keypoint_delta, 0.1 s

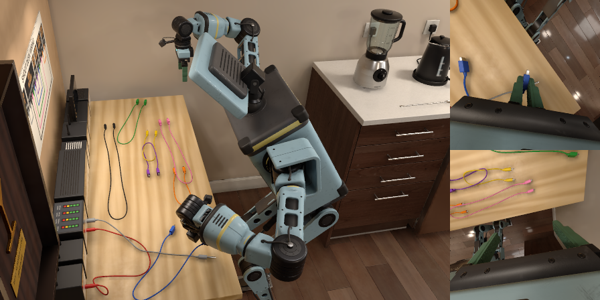R -144 899 1778, 0 100 0, -22 0 98, 110. L -12 1117 1010, 21 93 30, 80 1 -60, 10. Base. Camera 1184, 3 59 80, 100 -5 0

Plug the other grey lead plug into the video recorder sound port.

R500500500499500500499500500 L519508458506500490529500485 B500500500
